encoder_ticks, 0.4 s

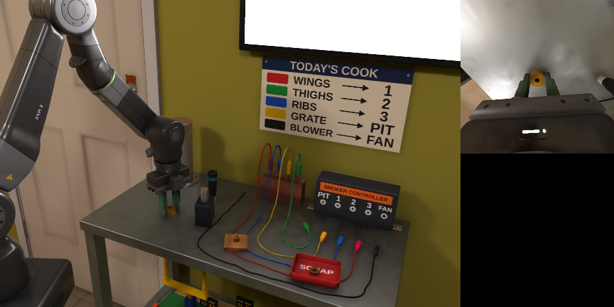R joints 38 41 98 0 41 -85, 372 -323 16, 0 0 -100, 74 -68 0, 29. Torso joints 385. Camera -612 -515 596, 92 3 -38, 4 -100 1
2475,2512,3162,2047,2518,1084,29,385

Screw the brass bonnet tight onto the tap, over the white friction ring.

2475,2473,3155,2050,2560,1042,0,385
